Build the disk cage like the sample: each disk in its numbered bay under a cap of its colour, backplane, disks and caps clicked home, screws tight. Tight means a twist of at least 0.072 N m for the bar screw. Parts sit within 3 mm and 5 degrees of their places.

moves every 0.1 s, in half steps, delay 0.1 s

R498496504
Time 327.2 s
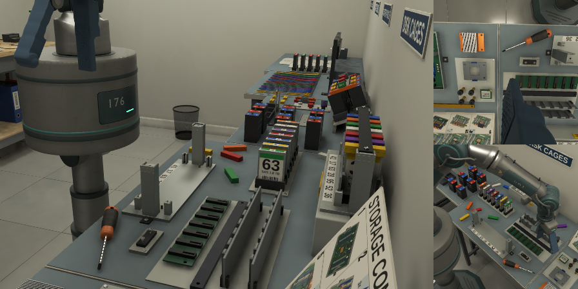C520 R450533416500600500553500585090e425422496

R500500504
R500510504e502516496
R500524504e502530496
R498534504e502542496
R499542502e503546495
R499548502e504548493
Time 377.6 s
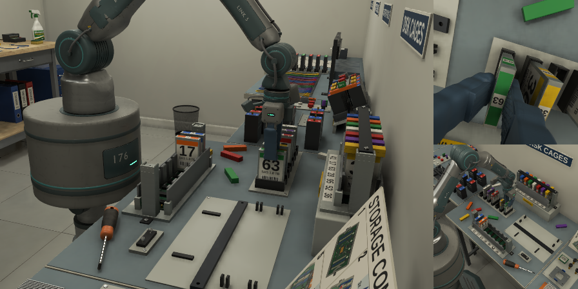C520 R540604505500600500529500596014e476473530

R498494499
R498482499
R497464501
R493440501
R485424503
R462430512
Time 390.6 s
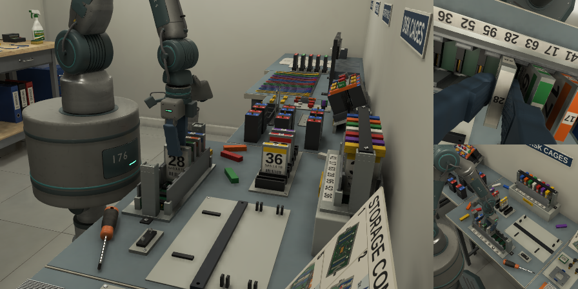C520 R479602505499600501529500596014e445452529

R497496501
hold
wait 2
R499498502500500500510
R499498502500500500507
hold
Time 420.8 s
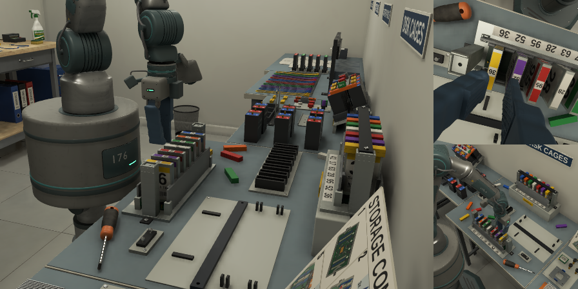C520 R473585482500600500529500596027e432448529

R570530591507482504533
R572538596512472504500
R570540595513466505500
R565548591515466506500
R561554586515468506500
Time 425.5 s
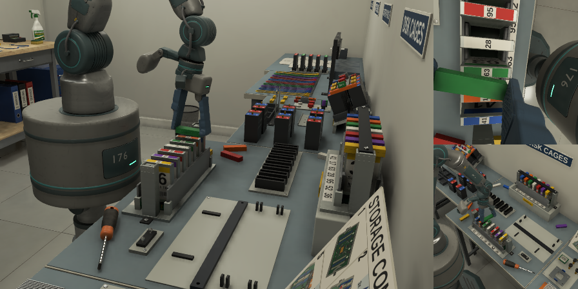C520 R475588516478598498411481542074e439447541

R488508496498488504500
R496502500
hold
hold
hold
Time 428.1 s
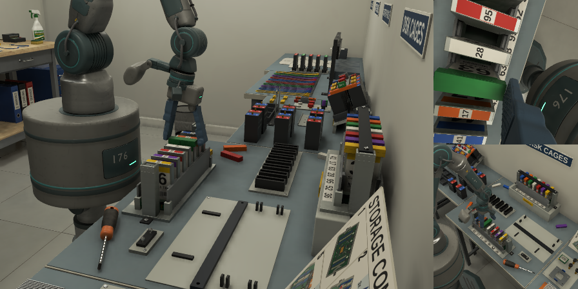C520 R472594514479598498407480530084e442449538

R510448523501506498500
R528462546502514496500
R548484568505522496500
R562500584505528496500
R568510594506530497500
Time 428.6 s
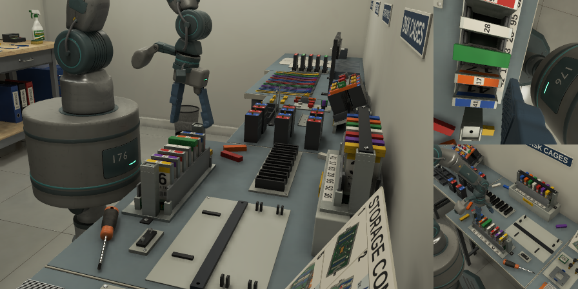C520 R477585523481598502410482539084e436446545

R568516599508530497500
R564524592508528497500
R561538586508526497500
R554556578505520498500
R549574571504514500500
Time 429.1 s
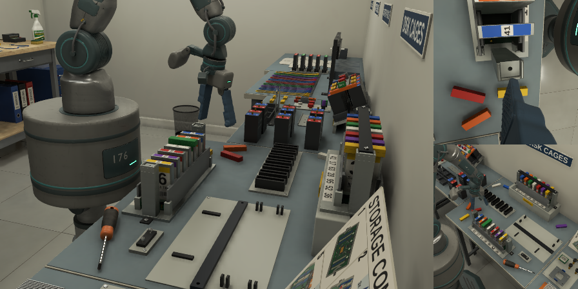C520 R496591547484598510423481561084e450450550

R542582563
R537584553
R528570542
R515550524
R506526510
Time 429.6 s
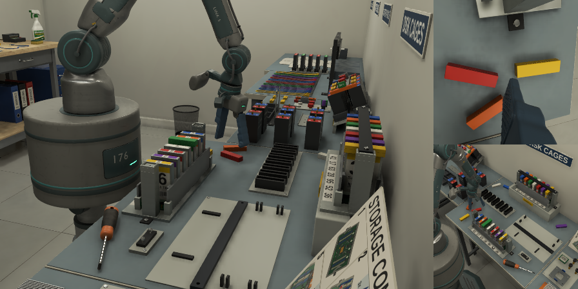C520 R507612563484598512427480565084e471464556

R499510502
hold
hold
hold
R497506501
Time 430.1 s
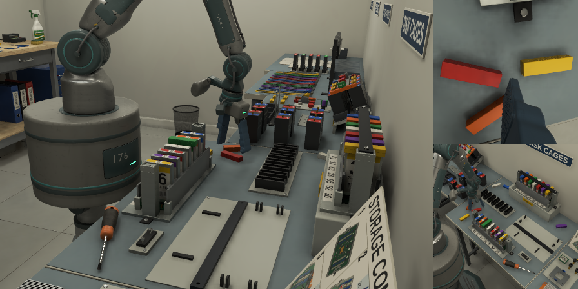C520 R508616564485598513427480565084e474467557

R497514501
R497526501
R497532501
R497526501
R497514501501502498460
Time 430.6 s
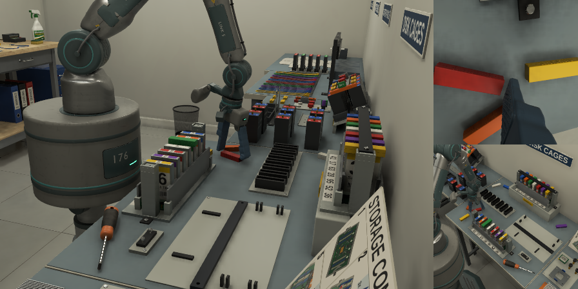C520 R508622565484598513427480565084e478470557

R498504499501502498460
R496500498500500500460
hold
hold
hold
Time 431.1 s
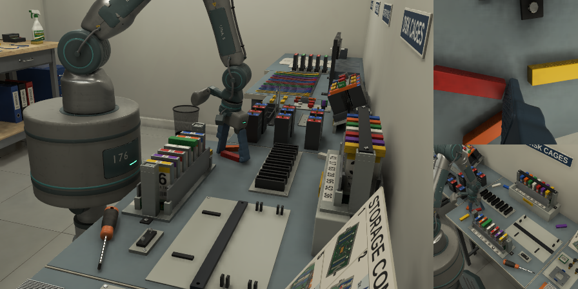C520 R508623565485598513427480565077e480472557

R497498501500500500490
R498498499500500500490
R496494498500500500490
R494482495501498498500
R490462488501496498500
R481430472501494498500
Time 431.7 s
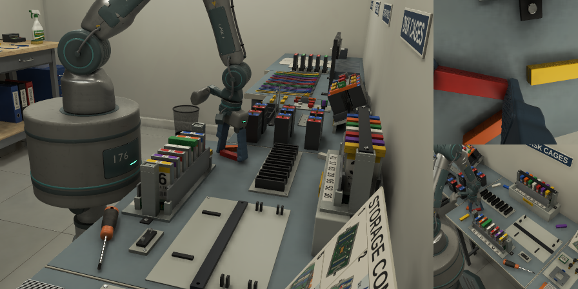C520 R508622564485598513426480565075e479471556

R472404458501490498500
R464390447501486498500
R461388441500486500500
R458400433498484499500
R453418426498480499500
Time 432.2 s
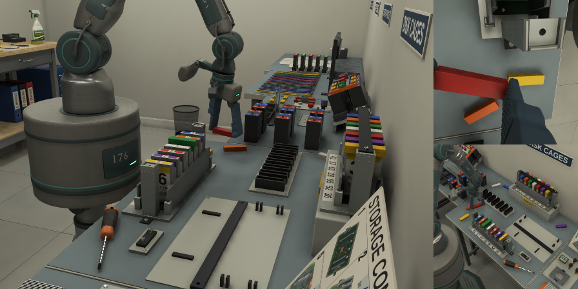C520 R501598553487598513420481557075e457454551

R444448412497478501500
R439476400496476503500
R436496394496476503500
R434502393495476504500
R432504392495480504500
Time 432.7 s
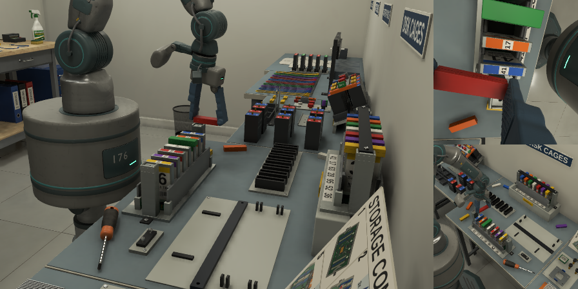C520 R486586529485598510410482539075e440447544

R436504394495484504500
R437506400496490503500
R442510409496496503500
R457516432
R475518457
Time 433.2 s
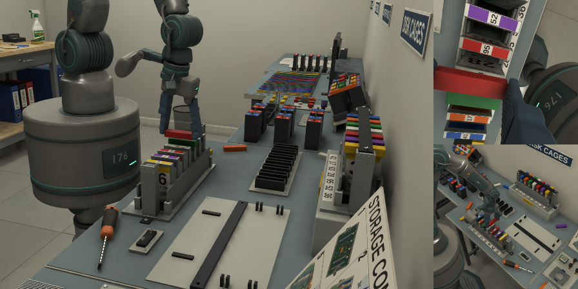C520 R469587502482598507406481529075e436448534

R489512483
hold
R499498502
hold
hold
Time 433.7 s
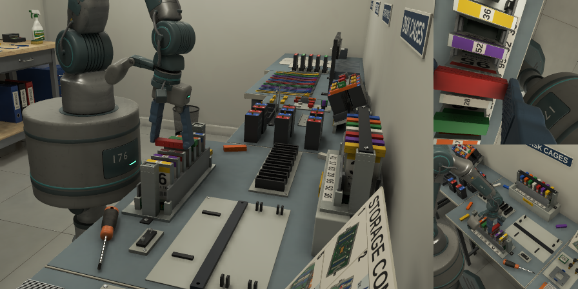C520 R466590497481598506406480529075e437449530

hold
R501498503
hold
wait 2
R499502502503500499500
R499506502505500498500
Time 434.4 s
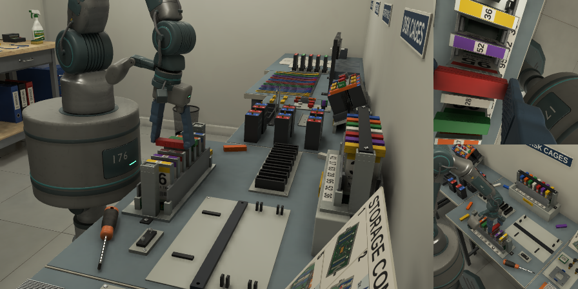C520 R466590497481598506406480529075e437449530

R499512502505498498500
R499518502504500500500
R498524504503500499500
R497522501
R499520502
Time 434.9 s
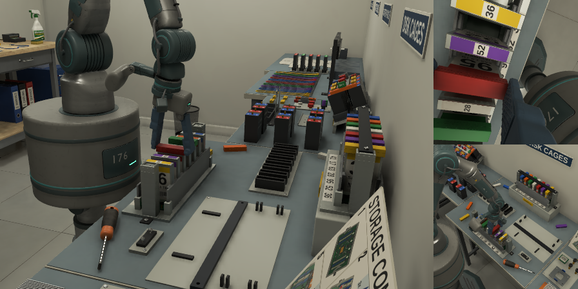C520 R466595497482598510406480528075e440451526

R499512502
R499508502
R499502502
R499500502
hold
hold
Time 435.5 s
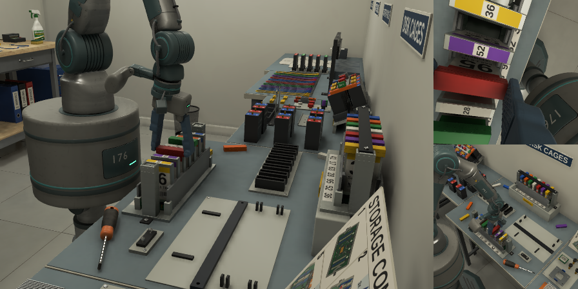C520 R466596497483598509406481528075e440451526

R499498502500500500500
hold
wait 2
R499498502500500500500
hold
hold
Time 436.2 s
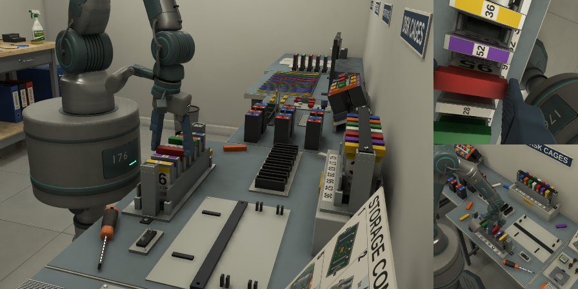C520 R466596497482598508406481528075e440451526

hold
R499498502500500500510
R499498502500500500508
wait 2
R499498502
R499492502503500499500
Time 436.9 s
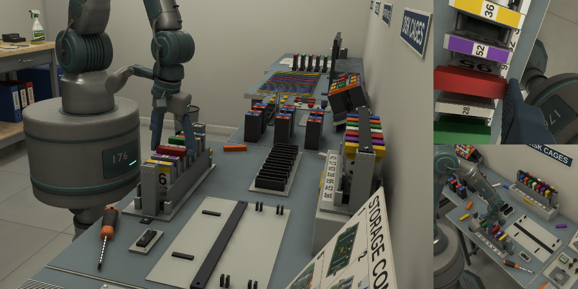C520 R466595497482598508406481528083e440451526

R498482504
R498460508502498501500
R503444520
R521450547500492500500
R537470576500488500500
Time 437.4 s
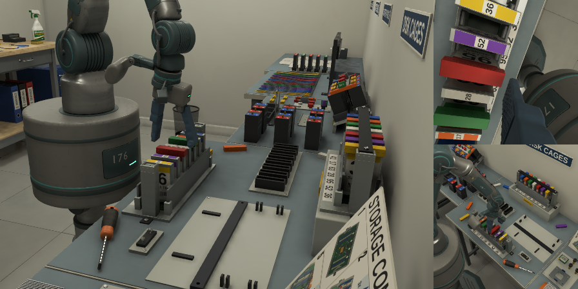C520 R467588498482598510406480527083e435448531

R554492600500484500500
R562506614498482499500
R565512622500480500500
R564514624500480500500
R563516621500480500500
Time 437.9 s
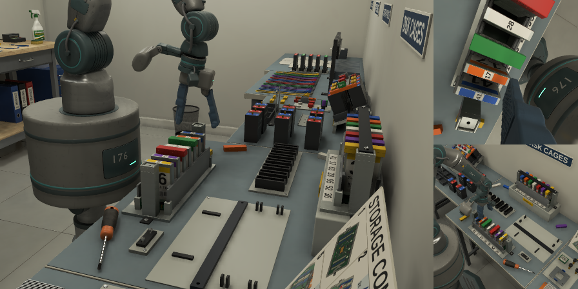C520 R481586524480598505403480513083e440447544

R561520616501480498500
R556536608501482498500
R554552600503484499500
R551566592503486499500
R548574586501486498500
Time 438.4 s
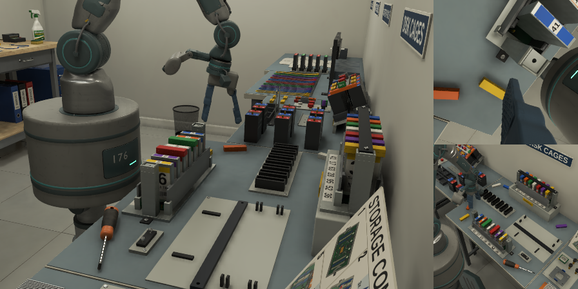C520 R497594554479598499402479496083e456453556

R542576579501488498500
R535570568501490498500
R523556546501492498500
R512538524
R503518508
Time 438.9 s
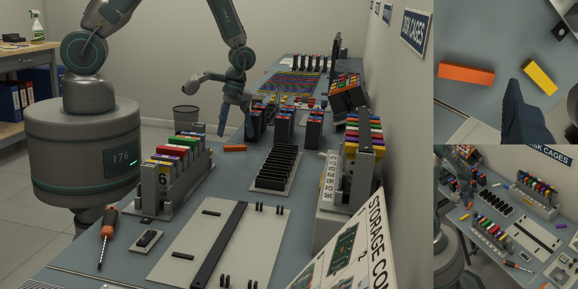C520 R508613573479598496403478485083e474467568

hold
hold
hold
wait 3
R496496498
hold
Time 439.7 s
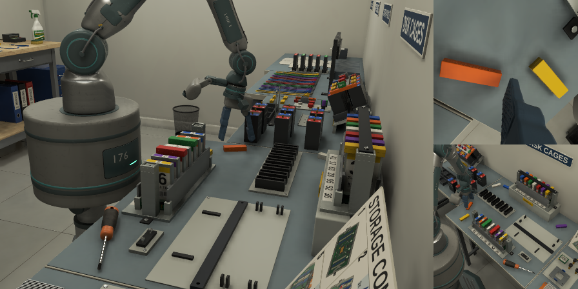C520 R509616574479598497403479485083e476469569

hold
R498500499
R498506499501498498500
R497514501
R496526500
R496534500
